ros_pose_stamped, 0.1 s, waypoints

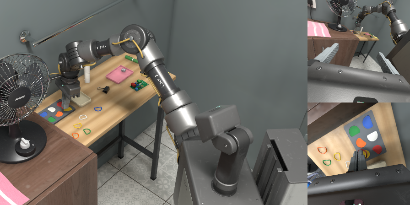R 492 -648 54, 15 5 -99, 51 -86 4, 2. L 372 81 202, 11 -99 -10, -99 -12 11, 110. Camera 401 718 1252, -14 -74 -65, -99 12 8
right_pose: {position: {x: 0.4925, y: -0.6479, z: 0.0542}, orientation: {x: -0.961, y: -0.265, z: -0.079, w: 0.002}}
right_gripper: {position: 0.0018}
left_pose: {position: {x: 0.3724, y: 0.0811, z: 0.2023}, orientation: {x: 0.580, y: -0.465, z: 0.472, w: 0.474}}
left_gripper: {position: 0.1100}

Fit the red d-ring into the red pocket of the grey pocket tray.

right_pose: {position: {x: 0.4812, y: -0.6909, z: 0.0474}, orientation: {x: -0.828, y: -0.549, z: -0.098, w: 0.053}}
right_gripper: {position: 0.0000}
left_pose: {position: {x: 0.3725, y: 0.0809, z: 0.2030}, orientation: {x: 0.580, y: -0.465, z: 0.472, w: 0.474}}
